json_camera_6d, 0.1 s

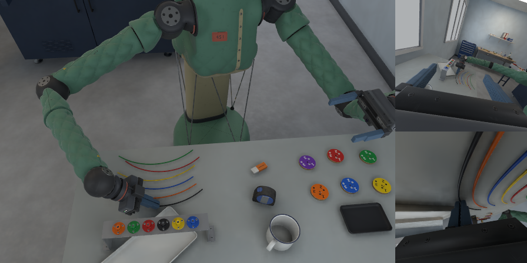R -140 240 991, 70 45 56, 0 -78 62, 2. L 380 -32 775, -97 23 -9, -24 -81 54, 110. Camera 942, 0 -62 -78
{"right": {"position": [-0.140, 0.240, 0.991], "rotation": [-0.718, 0.432, 0.546, 0.003, -0.782, 0.623], "gripper": 0.002}, "left": {"position": [0.380, -0.032, 0.775], "rotation": [-0.050, -0.546, -0.836, -0.242, -0.806, 0.540], "gripper": 0.110}}

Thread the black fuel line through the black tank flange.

{"right": {"position": [-0.139, 0.234, 0.984], "rotation": [-0.718, 0.441, 0.539, -0.015, -0.783, 0.621], "gripper": 0.006}, "left": {"position": [0.379, -0.032, 0.775], "rotation": [-0.050, -0.546, -0.836, -0.243, -0.805, 0.541], "gripper": 0.110}}
